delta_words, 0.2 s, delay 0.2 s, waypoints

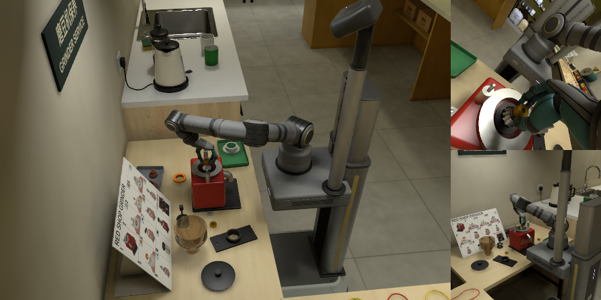R -88 1052 1265, 0 100 0, 99 0 -12, 23, tips 11 21 104, 21 55 106, 5 57 105. Base. Camera 1252, -1 62 78, 100 1 0

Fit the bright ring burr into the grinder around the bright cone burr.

R right 0 ccw 1 open 18t501492500i499511500m501509501 B501500500
